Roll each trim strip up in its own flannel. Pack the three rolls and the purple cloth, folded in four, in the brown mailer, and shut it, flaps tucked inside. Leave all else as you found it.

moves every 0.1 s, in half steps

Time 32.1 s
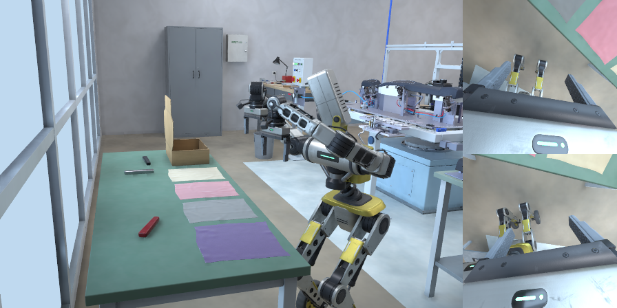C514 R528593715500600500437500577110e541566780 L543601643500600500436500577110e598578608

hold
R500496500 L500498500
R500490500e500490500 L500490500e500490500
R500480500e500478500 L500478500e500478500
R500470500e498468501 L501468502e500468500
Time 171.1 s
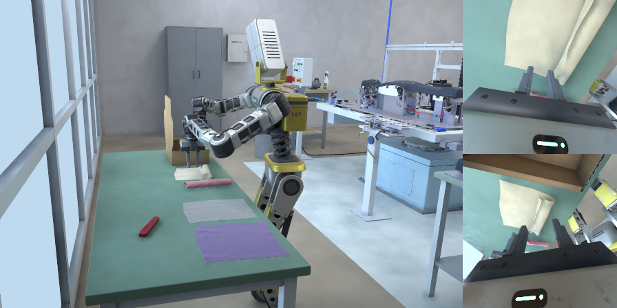C514 R462612748506592462577520560050e485578833 L456629706501600503596498527027e491588643

R508472510484478514500 L484496508494500502500
R508472510484480516500 L484498508497500503500
R508472510484480516500 L484500508
R507472508482478517500 L484502508
R507474508482478517500 L484502508
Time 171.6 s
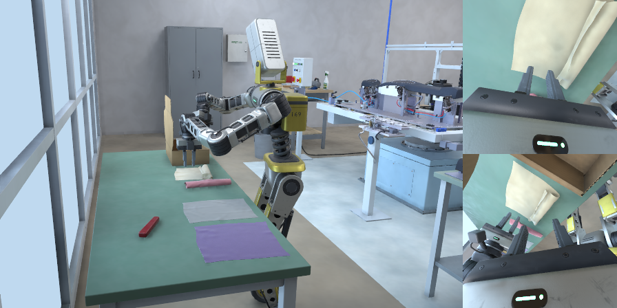C514 R464605751501586448559541570050e492576841 L451629708500600501596500526027e488587647

R507474508484480516500 L484502508
R506476506484480516500 L484502510
R506476506482480517500 L482504510
R506476506482480515500 L482506508
R506478506484478516500 L484506510
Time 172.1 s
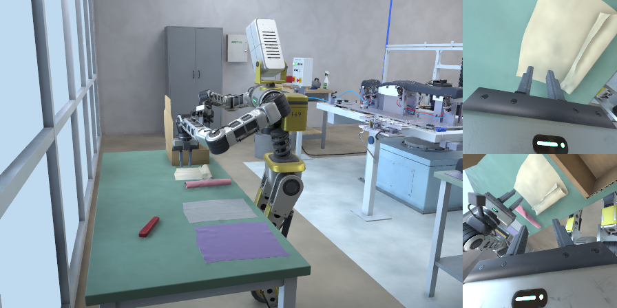C514 R466598753500577436538559571050e500573848 L446630711500600501597500526027e486587651

R506480506484478516500 L484506510
R506482506484480516500 L484508508
R506484504484480516500 L484508508
R505486502482478517500 L484510510
R503488503482478517500 L484510510
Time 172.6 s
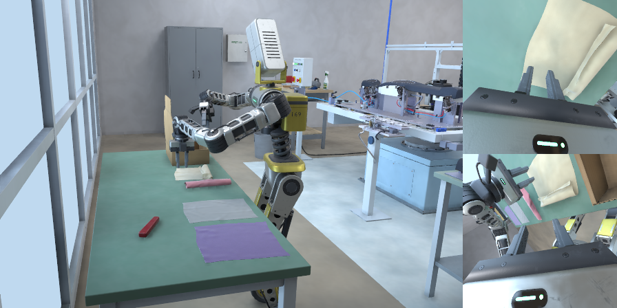C514 R468593754503566425513574566050e507571852 L442633713500600501596500526027e485586654

R503490503484478516500 L484512510
R503492501484480514500 L484512508498500501500
R503494501487484511500 L486512507
R503496501491488510500 L489508506500500500500
R502498499496494506500
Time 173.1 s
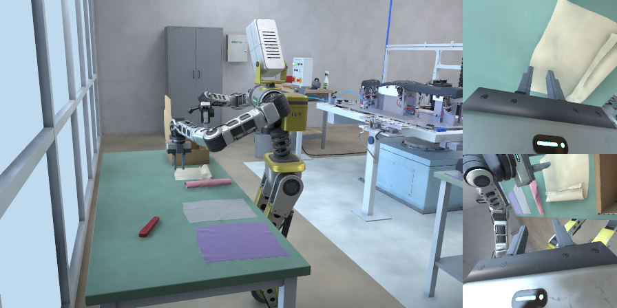C514 R468592754508558419495582557050e510571853 L439635715500600500596500526027e483586659

hold
hold
hold
L499506504500502500500
L499510509500506500500
L497514516500508500500
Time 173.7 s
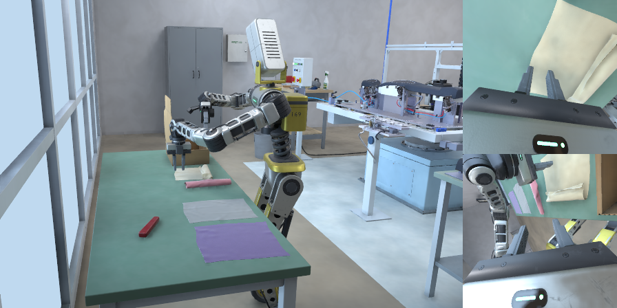C514 R468592754508558419495582557050e510571853 L438637716500600500597500524027e483586659

L495516516500510500500
L496516514500512500500
L497514510500510500500
L498514507498506501500
L499512504
